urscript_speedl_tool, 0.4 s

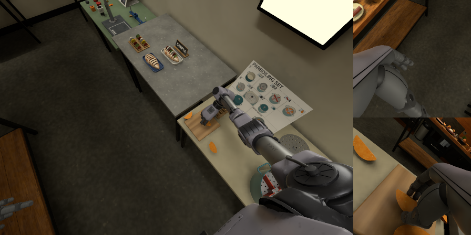R 202 890 365, -7 100 -5, -79 -8 -61, 32, tips 15 21 124, 22 68 126, 5 69 126, -11 40 63, -27 38 57. L -468 487 -63, 40 86 32, 90 -44 6, 96, tips 15 12 123, 26 -105 124, 5 -106 125, -16 -106 122, -40 -102 103. Base. Head -35 66. Camera 933, 0 91 41, 100 0 0

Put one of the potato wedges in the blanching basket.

speedl(in_tool([-0.026, -0.011, -0.161, 0.18, -0.40, 0.42]), a=5) # right
rq_move(210) # right
set_thumb([0.000, 0.009, -0.003]) # right
set_index([-0.003, -0.007, -0.002]) # right
set_middle([0.000, -0.005, -0.002]) # right
set_ring([0.000, 0.001, -0.005]) # right
set_little([0.000, 0.000, -0.006]) # right
speedl(in_tool([0.000, 0.000, 0.000, 0.00, 0.00, 0.00]), a=5) # left
rq_move(0) # left
set_thumb([0.000, 0.000, 0.000]) # left
set_index([0.000, 0.000, 0.000]) # left
set_middle([0.000, 0.000, 0.000]) # left
set_ring([0.000, 0.000, 0.000]) # left
set_little([0.000, 0.000, 0.000]) # left
set_base([0.000, 0.000, 0.000])
set_head([0.00, 0.00])
